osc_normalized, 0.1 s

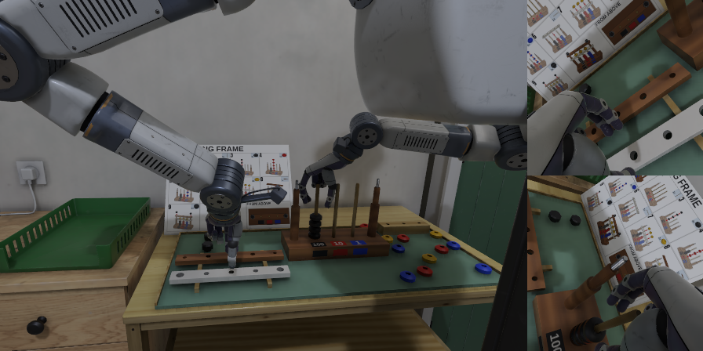R 450 55 157, 0 0 -100, 70 71 0, 45, tips 15 17 125, 24 77 126, 7 77 125, -10 41 64, -22 39 58. L 328 287 77, 0 0 -100, -100 0 0, 46, tips 15 -16 124, 24 -77 125, 7 -77 125, -10 -40 66, -22 -39 60. Base. Camera -254 295 411, 96 -13 -25, -13 -99 2

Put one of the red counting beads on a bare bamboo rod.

[-0.001, -0.003, 0.126, 0.001, -0.001, 0.010, 0.06, 0.000, 0.000, 0.000, 0.000, 0.000, 0.000, 0.000, 0.000, 0.000, 0.000, 0.000, 0.006, 0.000, 0.000, 0.000, 0.000, 0.000, 0.000, 0.000, 0.000, 0.000, 0.04, 0.000, 0.000, 0.000, 0.000, 0.000, 0.000, 0.000, 0.000, 0.000, 0.000, 0.000, 0.000, 0.000, 0.000, 0.000, 0.000, 0.000, 0.000]
